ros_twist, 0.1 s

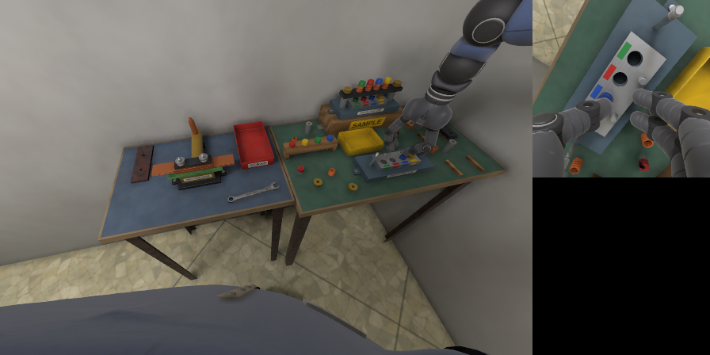R 706 -289 78, 0 -1 -100, 50 86 -1, 22, tips 0 -22 175, 15 23 178, -15 23 178. Base. Camera 125 14 556, 58 16 -80, 27 -96 0

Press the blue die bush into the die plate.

twist: {linear: {x: -0.003, y: -0.006, z: -0.040}, angular: {x: 0.00, y: 0.00, z: 0.00}}
gripper: {position: 0.024}
thumb: {thumb_x: 0.000, thumb_y: 0.000, thumb_z: 0.000}
index: {index_x: 0.000, index_y: 0.000, index_z: 0.000}
middle: {middle_x: 0.000, middle_y: 0.000, middle_z: 0.000}
cmd_vel: {linear: {x: 0.000, y: 0.000}, angular: {z: 0.00}}
